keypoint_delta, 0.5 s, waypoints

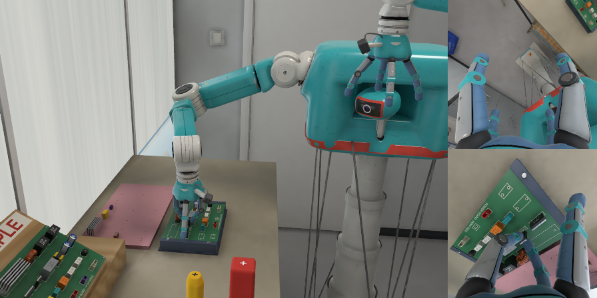R -86 598 1032, 1 100 8, -99 0 10, 3, tips 0 -7 123, 89 0 115, 0 9 123, -88 0 114. L 349 208 905, 0 100 0, -98 0 19, 126, tips 0 73 123, 73 0 123, 0 -73 123, -73 0 123. Base. Camera 1512, 1 35 94, 100 -2 0

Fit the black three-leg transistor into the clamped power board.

R501503502496501497505501496t500503498i503500498m500495497r500500500 L500500500 B500500500
